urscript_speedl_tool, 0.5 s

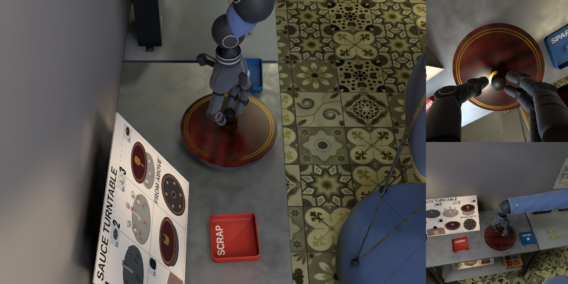R 26 1316 1199, 0 100 -1, 59 1 81, 35, tips 0 -29 176, 15 28 178, -15 28 178. Base. Camera 1422, -1 77 64, 100 1 0

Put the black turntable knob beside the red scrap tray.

speedl(in_tool([0.004, 0.002, -0.001, 0.01, 0.00, 1.88]), a=5)
rq_move(196)
set_thumb([0.000, 0.000, 0.000])
set_index([0.000, 0.000, 0.000])
set_middle([0.000, 0.000, 0.000])
set_base([0.000, 0.000, 0.000])
